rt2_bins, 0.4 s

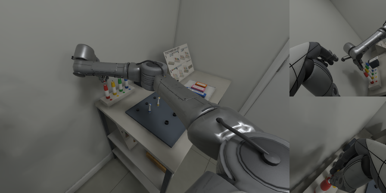R 839 -175 185, 11 3 -99, 54 -84 3, 3, tips 17 40 134, 26 57 135, 6 60 135, -12 47 60. L 561 226 369, 42 -51 -75, -44 61 -66, 104, tips 9 10 133, 25 -112 135, 6 -113 135, -11 -113 131. Base. Head -32 37. Camera 130 -45 556, 67 -42 -61, -53 -85 0

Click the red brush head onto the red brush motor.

0 129 128 125 122 136 136 255 127 128 128 128 128 128 128 128 128 128 128 128 128 128 128 128 128 128 0 128 128 128 128 128 128 128 128 128 128 128 128 128 128 128 128 128
